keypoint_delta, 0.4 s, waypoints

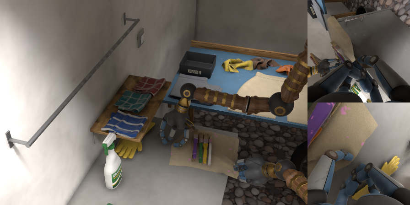R 58 1274 1411, -33 92 -23, -93 -27 25, 32, tips 0 -36 173, -26 0 109, 0 15 179, 17 0 140. L 369 1274 1218, -46 64 62, 68 70 -21, 0, tips 0 8 177, -27 0 110, -1 -10 178, 15 0 140. Base. Camera 2206, -1 59 81, 100 1 0

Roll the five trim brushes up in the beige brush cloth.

R492501496498500501499499503t500500501i500500504m500500500r507500489 L484499493507503503501496506t500498498i500500504m501505497r506500490 B500500500
